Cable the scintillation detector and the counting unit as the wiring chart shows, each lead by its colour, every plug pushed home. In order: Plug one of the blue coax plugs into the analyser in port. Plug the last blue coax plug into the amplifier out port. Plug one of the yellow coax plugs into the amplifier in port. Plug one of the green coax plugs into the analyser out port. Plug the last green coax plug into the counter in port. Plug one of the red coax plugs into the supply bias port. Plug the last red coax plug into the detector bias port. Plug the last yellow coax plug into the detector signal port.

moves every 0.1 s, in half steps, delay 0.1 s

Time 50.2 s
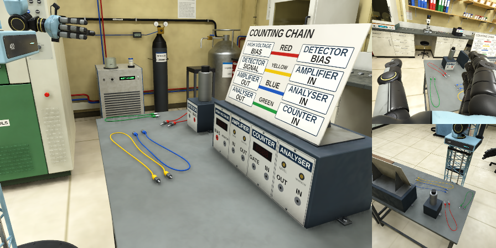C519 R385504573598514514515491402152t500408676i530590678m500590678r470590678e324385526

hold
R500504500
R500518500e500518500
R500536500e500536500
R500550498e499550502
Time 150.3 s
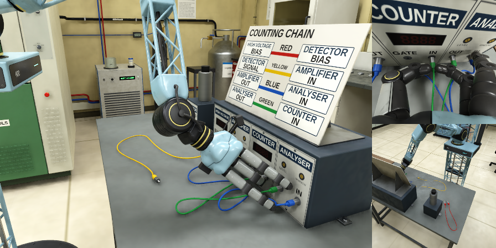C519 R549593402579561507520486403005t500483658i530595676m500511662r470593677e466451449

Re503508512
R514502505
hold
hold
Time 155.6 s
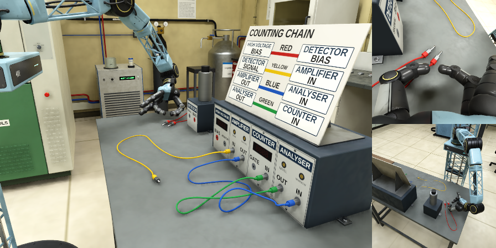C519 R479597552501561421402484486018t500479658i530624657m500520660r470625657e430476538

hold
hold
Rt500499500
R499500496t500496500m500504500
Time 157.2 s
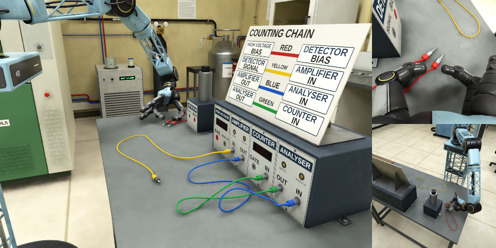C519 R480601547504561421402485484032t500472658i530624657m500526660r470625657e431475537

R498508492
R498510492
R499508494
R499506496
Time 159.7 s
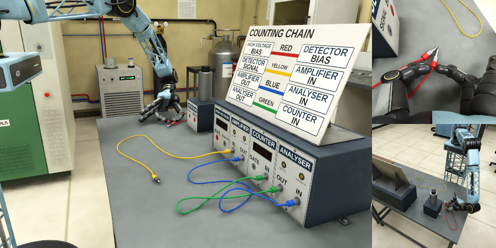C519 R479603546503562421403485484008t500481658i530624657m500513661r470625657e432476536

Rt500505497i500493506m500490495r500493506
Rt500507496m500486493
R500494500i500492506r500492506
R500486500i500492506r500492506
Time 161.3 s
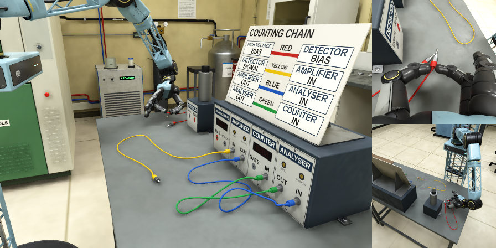C519 R479592546503562421403485484007t500482659i530599675m500512661r470595676e431467535

hold
hold
R486492491500498500500
R467484481500496500500
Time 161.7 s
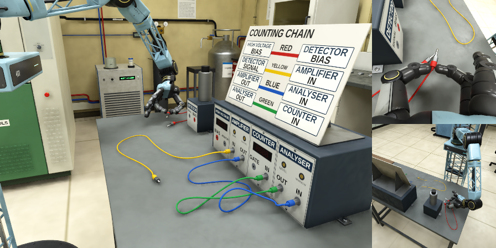C519 R479592545504562421403484483007t500482659i530599675m500512661r470595676e431466535

R448482473500486500500
R437486468500476500500
R432494465500468500500t500507497m500490495e447430512
R432498463500464500500t500505498
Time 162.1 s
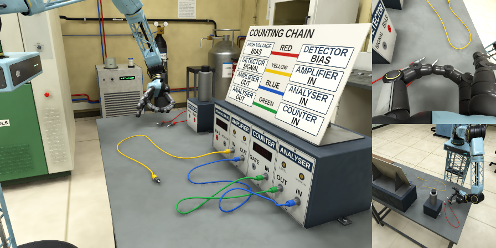C519 R469590540513562422405485472000t500486656i530599675m500505657r470595676e426456535

R502500501500502500500t500505498
Rt500506498m500493497
Rm500492497
hold
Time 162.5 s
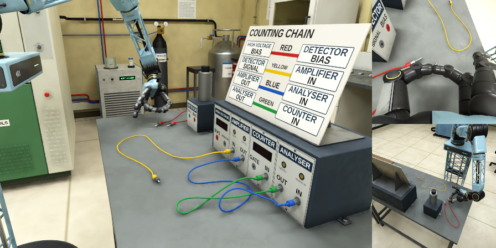C519 R468590539515562423406485469000t500487657i530599675m500505658r470595676e423452536

Rt500506497m500491496
hold
R505496505t500504498i500504498m500494497r500504498
R503486514500502500500t500499499i500513492m500504499r500517491
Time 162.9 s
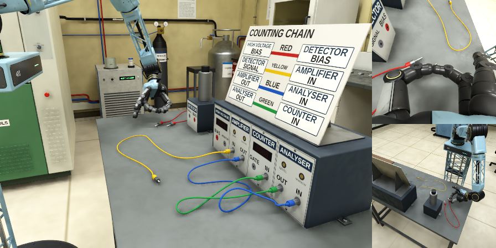C519 R468589540515562423406485470000t500487657i530600675m500505658r470596676e424453536

R508492527500508500500t500493501i500518488m500512501r500521487
R516512539500514500500t500492501i500515490m500513502r500516490
R516532539500516500500t500494501i500513490r500514490
R512542532500512500500i500509492r500509493
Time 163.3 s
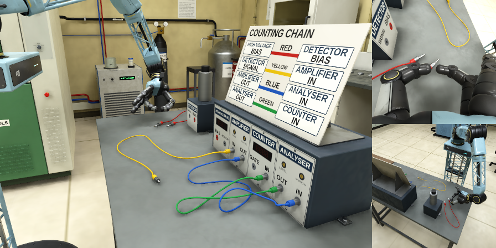C519 R470590546510562422404485476012t500481658i530617663m500516660r470616664e425456536

R509540519500508500500r500506495
R506532509
R504520501r500504496
R501510498
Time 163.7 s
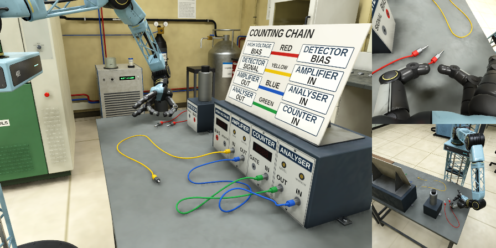C519 R471598549506562421403485481016t500479658i530624657m500518660r470622659e427469538

hold
Rr500504496
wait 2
R500500498t500498500m500503500
R501502494t500495500m500506500
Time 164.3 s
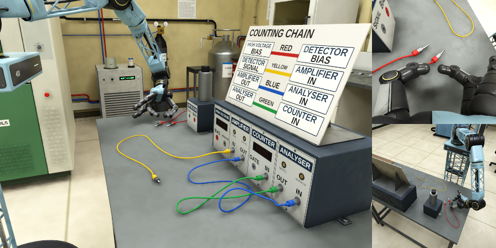C519 R471598549506562422403485481017t500479658i530625657m500519660r470622660e427469538

R500502490t500492500m500508500
R499504488
R499502488m500504500
R499502488
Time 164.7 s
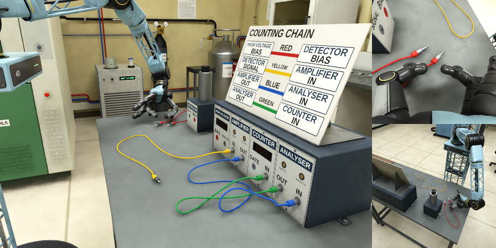C519 R471599547506562422403485481031t500472658i530625657m500526660r470622660e428468538

R499502488
R499504488
R500504490
R500504490
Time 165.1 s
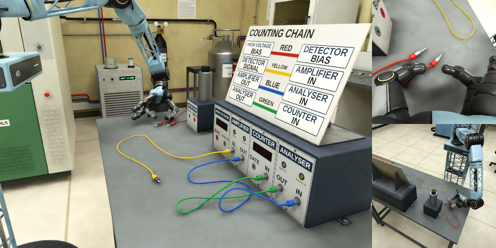C519 R471600545506562421403485481033t500471658i530625657m500528660r470622660e429467537

R500506490
R500506490502502500500
R500506490
R500506490
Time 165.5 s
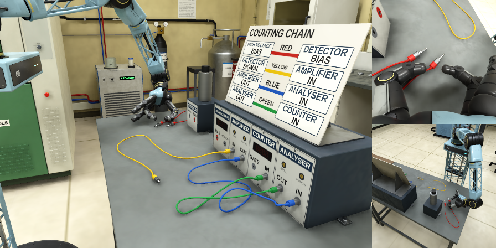C519 R471601543506562422403485481034t500471658i530625657m500528660r470622660e429467536

R498508490
R498508492
R501508494
R501508494
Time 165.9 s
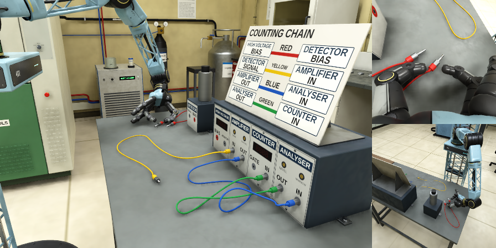C519 R471602541506562422403485481034t500471658i530625657m500528660r470622660e430467536

R499508496
R499506496
R500500500
hold
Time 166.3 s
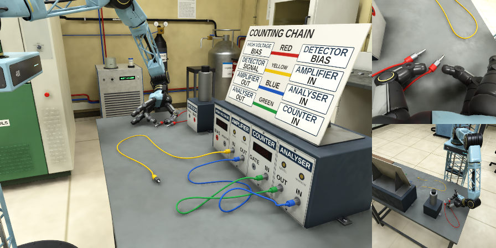C519 R471603540506562422403486481033t500471657i530625657m500528660r470622660e430468536

Rt500499501
hold
hold
hold
Rt500503500m500497500r500503497
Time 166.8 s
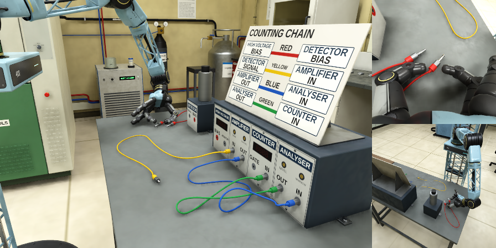C519 R471603541506562422403485481034t500470658i530625657m500528660r470622660e430468536

Rt500505500m500495500
R498500500m500495500
Rt500504500m500495500
Rt500503500m500495500
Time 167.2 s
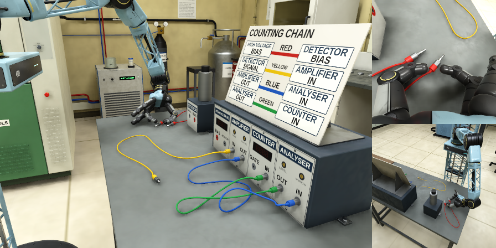C519 R471603541506562422403485481025t500474658i530625657m500523660r470621661e430468536

Rt500503500m500495500
Rt500503500m500495500
Rt500504500m500495500
Rt500504500m500495500
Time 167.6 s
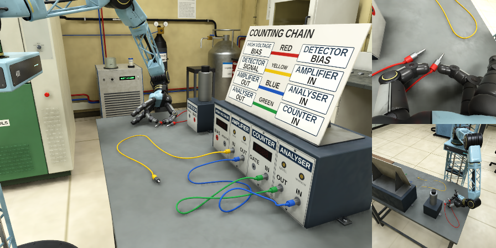C519 R471603541506562422403485481016t500477658i530625657m500517660r470621661e430468536

Rt500504500m500495500
Rt500501500m500500499
Rt500502498i500499502m500496497r500503497
Rt500503498i500496504m500495497r500501499
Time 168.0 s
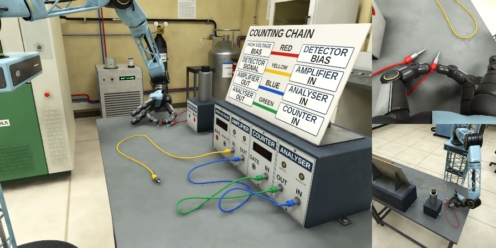C519 R471603541506562422403485481011t500480659i530625657m500514660r470621661e430468536

R500496498i500494505m500495498r500499500
R500490498t500503498i500493506m500494498r500499501
R502484500t500504498i500492506m500494498r500499501
R502480500i500492506m500493497r500499500
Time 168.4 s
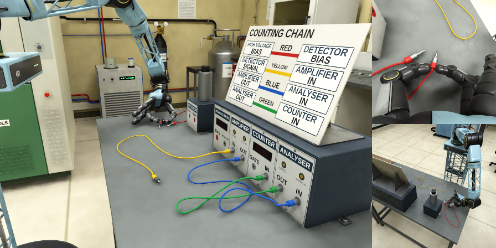C519 R471602541506562422403485481009t500481658i530618662m500512660r470617664e430467536

R500478500t500505497i500493505m500492496r500498502
R500478498t500506497i500493505m500491496r500497502
R500484498i500493504m500490495r500493505
R500490500t500507496i500494503
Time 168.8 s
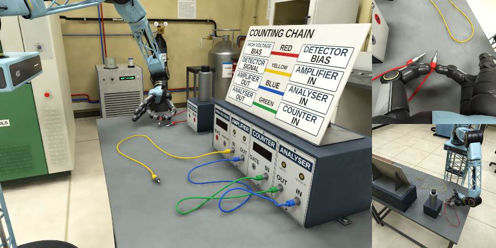C519 R471598540506562422403485481008t500481658i530609669m500512660r470614666e430463535

Rt500508496i500495503m500488494r500493504
Ri500493504r500495503
Ri500493504m500488493r500494503
Rr500493504
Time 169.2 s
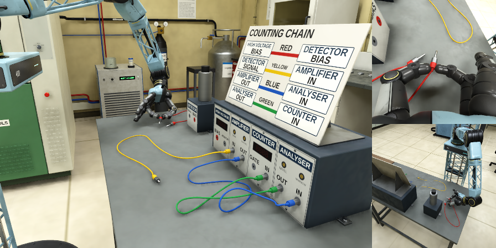C519 R471597541506562422403485481008t500481658i530601674m500512660r470606671e429463535

R498500499
R493500496500498502500i500497501r500495503
R486502491500496502500
R478504487500492500500
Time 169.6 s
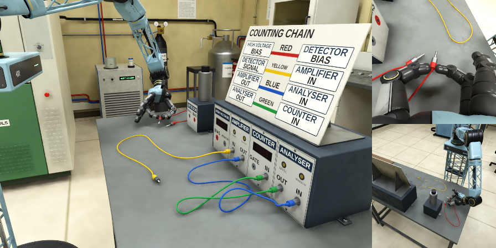C519 R470597540506563422403485480008t500481659i530596676m500512660r470599675e429462535

R469506483500486500500
R464504478500480500500
R461504474500476500500
R459502475500476500500
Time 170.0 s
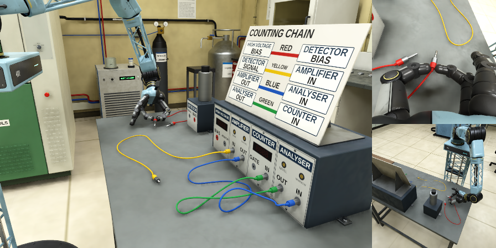C519 R464598536514562423406485470008t500481659i530595676m500512660r470598676e426458536

R458504477500476500500
R460502479500476500500
R461504476498474500500e459476518
R466504477500476500500e459478518
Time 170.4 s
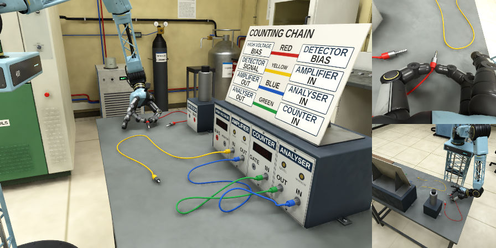C519 R456599532528562427413485454008t500481659i530595676m500512660r470598676e420452538

R467506481500476500500
R472506484500480500500
R478508487500486500500
R486510491
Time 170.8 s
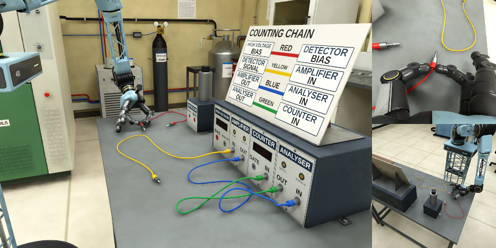C519 R449601528540562432422485440008t500481659i530595676m500512660r470598676e411448542

R490510494500498500500
R495510495
Rt500506497m500492495
Rt500501499m500498499
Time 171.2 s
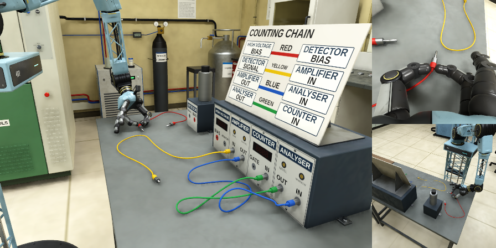C519 R448601528539562432423482439008t500481659i530595676m500512660r470597676e411448543

Rt500499500m500501500
hold
Rt500498500m500502500
Rt500498500
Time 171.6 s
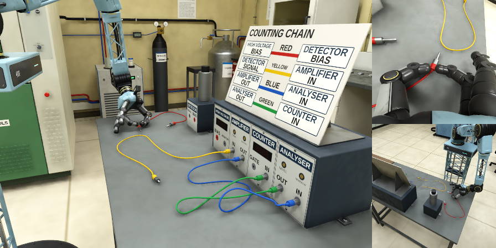C519 R448602528539562432423482439009t500480658i530595676m500513660r470597676e411448542

Rt500496500m500504500
Rt500494500i500512494m500509500r500507496
Rt500492500i500519489m500511500r500518489
Rt500495500i500519488r500520487
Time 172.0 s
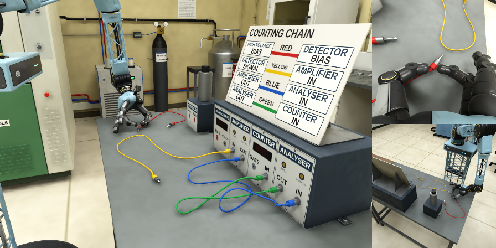C519 R448602528539562432423482439020t500475658i530602673m500519660r470601674e411448542

Rt500498500i500516489r500516489
R500500500i500511491r500513489
Rt500501500i500507494r500507494
hold
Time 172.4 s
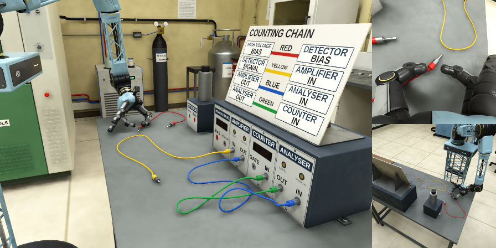C519 R448602527540562433422484439030t500472658i530621660m500525660r470623659e410449543

R500498500i500505496
R499488502
R496480507500502500500m500499500
R487478515500512500500t500502499i500500499m500496498r500498502
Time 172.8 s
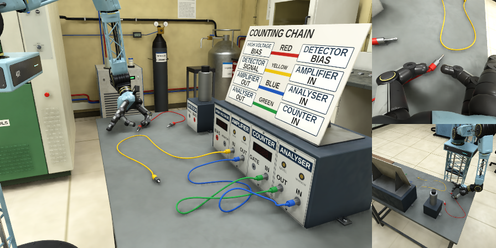C519 R448601528540562433422485439029t500473658i530624658m500525660r470625657e410448543

R484484520500524500500t500502500i500500499m500498500r500500499
R486492520500528500500t500501500i500501499m500499500
R489496515500526500500t500502499i500499501m500497499r500499501
Rt500501500i500501500m500498500r500503497
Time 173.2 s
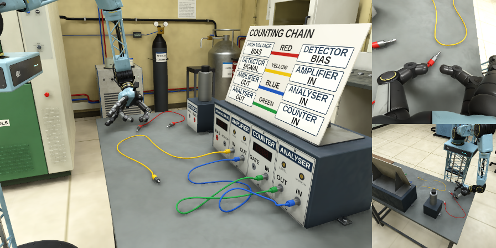C519 R444598532528562427413485453025t500475658i530624657m500522660r470621661e413448541

R499500502498506500500t500504500m500497500
Rt500502499i500499501m500497499r500502498
R500500500t500499500i500499500m500500501r500504497
Rt500502501m500499501
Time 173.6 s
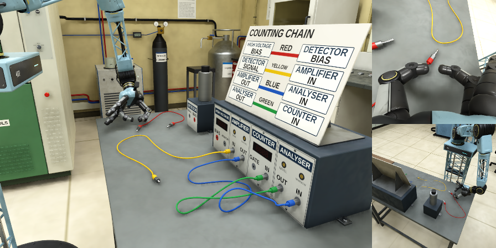C519 R444598532526562426412484456019t500477657i530624658m500519659r470620661e414449541

Rt500501499i500500501m500497499r500503497
Rt500505498i500496503m500492496r500497503
Rt500501500i500501500m500500501r500501499
Rm500503502
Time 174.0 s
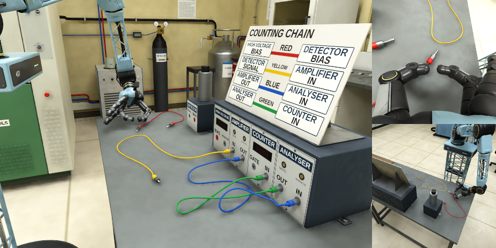C519 R444598532526562426412484456013t500479657i530622659m500515658r470622659e414449541

Rm500504502
hold
hold
hold
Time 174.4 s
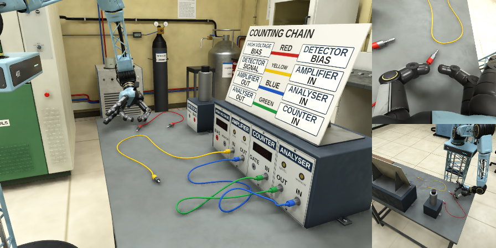C519 R444598532526562426412484456017t500479658i530625657m500519660r470625657e414449541

hold
hold
hold
hold
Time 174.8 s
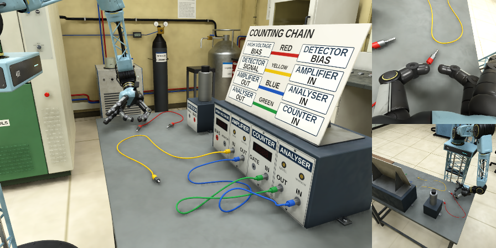C519 R444598532526562426412484456017t500479658i530625657m500519660r470625657e414449541

hold
hold
hold
hold
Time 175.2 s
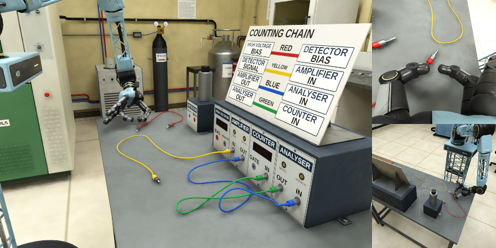C519 R444598532526562426412484456017t500479658i530625657m500519660r470625657e414449541

hold
hold
hold
hold
hold
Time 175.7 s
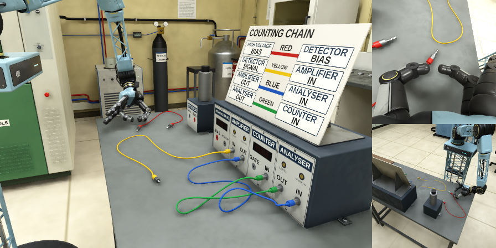C519 R444598532526562426412484456017t500479658i530625657m500519660r470625657e414449541

hold
hold
hold
hold
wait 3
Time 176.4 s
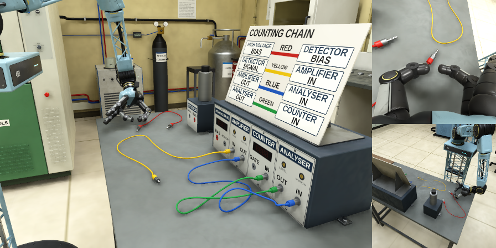C519 R444598532526562426412484456017t500479658i530625657m500519660r470625657e414449541

hold
hold
hold
hold
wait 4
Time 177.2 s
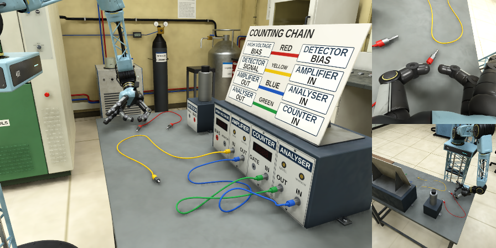C519 R444598532526562426412484456017t500479658i530625657m500519660r470625657e414449541

hold
hold
hold
hold
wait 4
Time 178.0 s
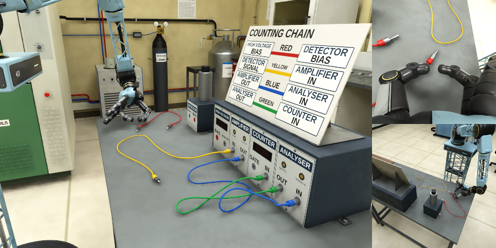C519 R444598532526562426412484456017t500479658i530625657m500519660r470625657e414449541

hold
hold
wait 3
R500490500500506500500
R500480500502514500500
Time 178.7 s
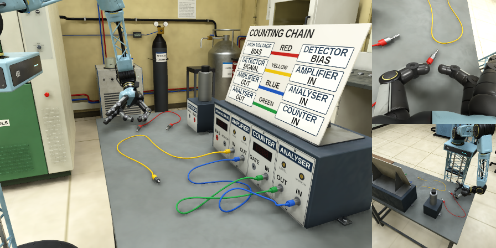C519 R444597532525562425411484457017t500479658i530625657m500519660r470625657e414448541

R504476501502524500500
R507480503500530502500
R510484506500536502500
R512486505500538500500
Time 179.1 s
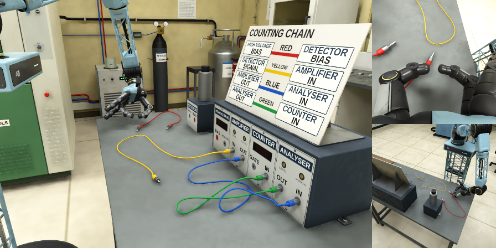C519 R445593533510563423404484475017t500478658i530625657m500519660r470625657e419447536

R514488507500540500500
R516492508500540500500e550520470
R518498508500540500500e571530452
R518506506500540502500e583540441
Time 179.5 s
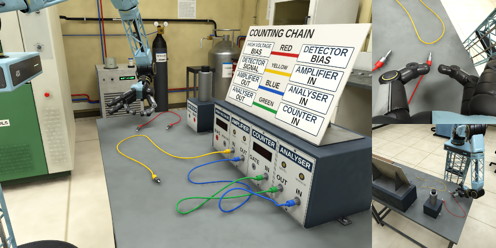C519 R447591535489563423401485502017t500478658i530625657m500519660r470625657e430451530

R515512503500536502500e578544440
R511518502500532500500e566542447
R507526496500520500500e553542457
R504530493500510500500e542540468
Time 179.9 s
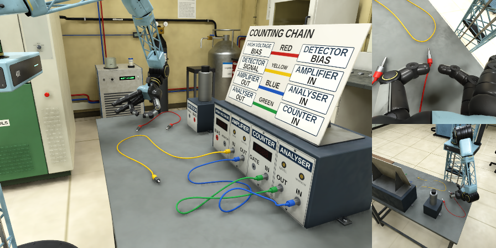C519 R449595535473563427404485523017t500478658i530625657m500519660r470625657e443460519

R503524493e526528479
R499514496e510512491
Re501502498
R500502498
